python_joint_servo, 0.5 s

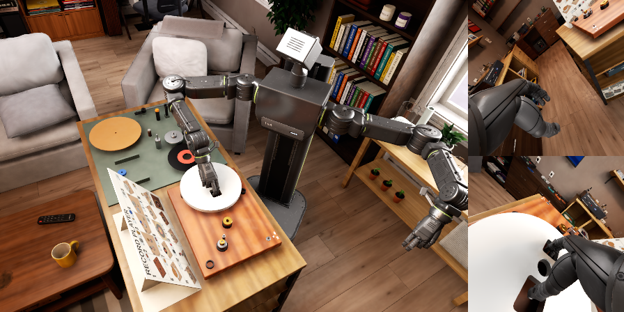R joints 87 64 -99 121 80 -44 5, 455 -160 68, 0 -1 -100, 58 82 0, 68, tips 13 -1 104, 20 79 105, 6 79 105, -9 35 51, -18 33 46. L joints 83 101 -76 88 113 -66 -37, 401 566 175, 0 0 -100, -94 35 0, 43, tips 12 -12 104, 20 -67 105, 5 -67 105, -8 -34 56, -18 -33 50. Torso joints 645. Base. Camera 1131 220 1067, -63 -27 -73, -45 89 6
right.servo_j([1.521, 1.119, -1.719, 2.117, 1.394, -0.774, 0.080])
right.gripper.move(0.068)
right.move_thumb(0.013, -0.001, 0.104)
right.move_index(0.020, 0.079, 0.105)
right.move_middle(0.006, 0.079, 0.105)
right.move_ring(-0.009, 0.035, 0.051)
right.move_little(-0.018, 0.033, 0.046)
left.servo_j([1.446, 1.771, -1.327, 1.536, 1.964, -1.155, -0.643])
left.gripper.move(0.043)
left.move_thumb(0.012, -0.012, 0.104)
left.move_index(0.020, -0.067, 0.105)
left.move_middle(0.005, -0.067, 0.105)
left.move_ring(-0.008, -0.034, 0.056)
left.move_little(-0.018, -0.033, 0.050)
torso.move(0.645)
base.move(0.000, 0.000, 0.000)

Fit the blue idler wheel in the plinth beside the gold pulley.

right.servo_j([1.577, 1.236, -1.674, 2.180, 1.435, -0.849, 0.122])
right.gripper.move(0.065)
right.move_thumb(0.013, 0.000, 0.105)
right.move_index(0.019, 0.079, 0.105)
right.move_middle(0.005, 0.079, 0.106)
right.move_ring(-0.009, 0.034, 0.055)
right.move_little(-0.018, 0.033, 0.048)
left.servo_j([1.447, 1.773, -1.326, 1.538, 1.963, -1.156, -0.642])
left.move_little(-0.017, -0.033, 0.050)
